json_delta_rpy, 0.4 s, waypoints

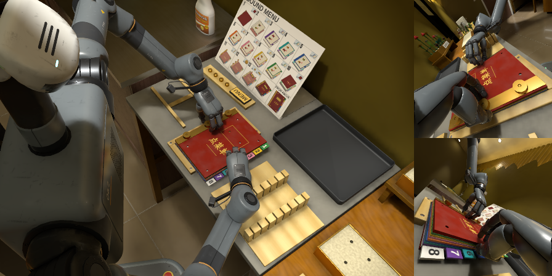R 425 261 42, 7 64 -77, 8 76 64, 12, tips 17 32 124, 25 61 125, 6 61 124, -14 61 121. L 369 427 49, 0 1 -100, -59 81 1, 30, tips 17 -24 124, 26 -70 125, 6 -69 125, -13 -40 67. Base. Camera 261 -395 1042, 8 61 -79, 99 -13 -1

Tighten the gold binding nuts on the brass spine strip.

{"right": {"position": {"x": -0.2, "y": 0.8, "z": -0.2}, "grip": 0.11, "thumb": {"thumb_x": 0.8, "thumb_y": 1.7, "thumb_z": -0.3}, "index": {"index_x": -0.2, "index_y": 0.6, "index_z": -0.1}, "middle": {"middle_x": 0.0, "middle_y": -0.7, "middle_z": 0.0}, "ring": {"ring_x": 0.4, "ring_y": -0.7, "ring_z": 0.0}}, "left": {"position": {"x": -0.6, "y": 1.0, "z": -1.1}, "rotation": {"roll": 0.0, "pitch": 0.0, "yaw": -0.3}, "grip": 0.04, "thumb": {"thumb_x": 2.4, "thumb_y": -24.3, "thumb_z": -8.2}, "index": {"index_x": -1.0, "index_y": 12.7, "index_z": -3.3}, "middle": {"middle_x": 0.0, "middle_y": 12.3, "middle_z": -4.8}, "ring": {"ring_x": 0.0, "ring_y": 0.0, "ring_z": -2.5}}}
